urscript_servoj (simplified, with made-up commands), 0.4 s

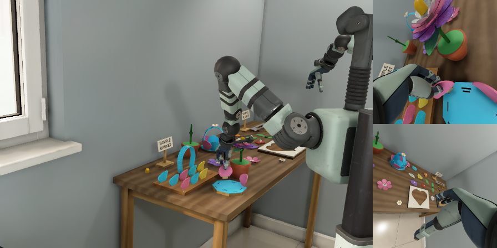R joints 153 25 55 88 68 -24 -30, 535 -172 391, 0 0 -100, 100 0 0, 81, tips 13 -10 103, 18 89 104, 3 90 105, -11 90 102. L joints 143 35 8 125 22 12 -25, 444 275 73, -17 0 -99, -99 2 17, 0, tips 12 -34 104, 21 -44 105, 5 -45 105, -9 -36 47. Torso joints 695. Base. Camera -1032 910 653, 93 -29 -24, -28 -96 5
right: servoj([2.6635, 0.4445, 0.9635, 1.5382, 1.1794, -0.4127, -0.5185])
right: rq_move(0)
right: set_thumb([0.013, -0.010, 0.103])
right: set_index([0.018, 0.089, 0.104])
right: set_middle([0.003, 0.090, 0.105])
right: set_ring([-0.011, 0.090, 0.102])
left: servoj([2.4989, 0.6107, 0.1399, 2.1875, 0.3781, 0.2027, -0.4401])
left: rq_move(255)
left: set_thumb([0.012, -0.034, 0.104])
left: set_index([0.021, -0.044, 0.105])
left: set_middle([0.005, -0.045, 0.105])
left: set_ring([-0.009, -0.036, 0.047])
set_torso([0.695])
set_base([0.000, 0.000, 0.0000])

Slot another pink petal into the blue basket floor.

left: servoj([2.4955, 0.6048, 0.1399, 2.1894, 0.3845, 0.2162, -0.4250])
left: set_thumb([0.014, -0.047, 0.099])
left: set_index([0.019, -0.037, 0.102])
left: set_middle([0.005, -0.040, 0.102])
left: set_ring([-0.009, -0.036, 0.048])
set_base([0.000, 0.000, 0.0002])
